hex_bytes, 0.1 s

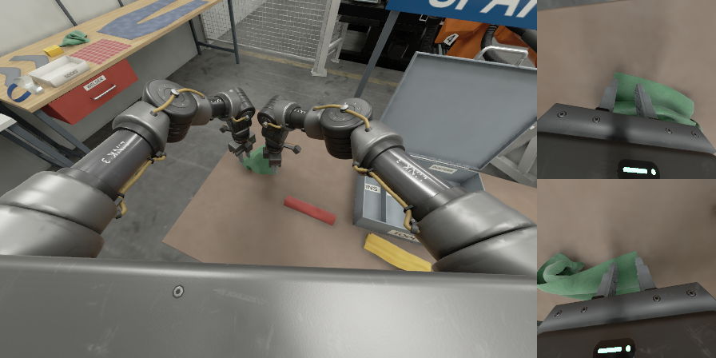R 23 649 467, 0 100 0, 4 0 -100, 31. L -107 649 519, -1 100 0, 66 0 75, 30. Base. Head 2 58. Camera 1494, 0 85 53, 100 0 0

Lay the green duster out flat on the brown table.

8018018217FC8007F3B7B7FE7FB825803804807BA5800800800800800
